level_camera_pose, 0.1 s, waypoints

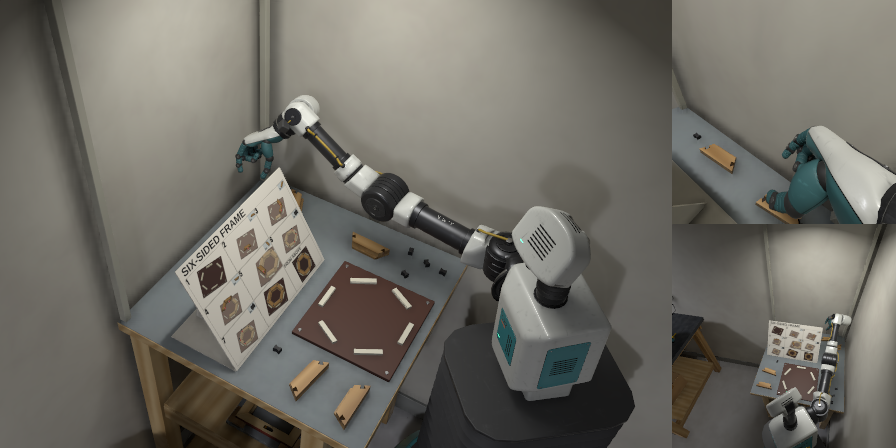R -139 1208 1417, -14 92 -36, -96 -3 28, 32, tips 15 15 125, 15 80 125, 6 44 74, -10 41 66, -22 39 60. Base. Camera 1390, 5 70 71, 100 -7 0
R465802604486592464404497528032t500500500i500500500m500500500r500500500l500500500 B500500500

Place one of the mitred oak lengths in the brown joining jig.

R466810598492583444406512532032i500499500 B500501500
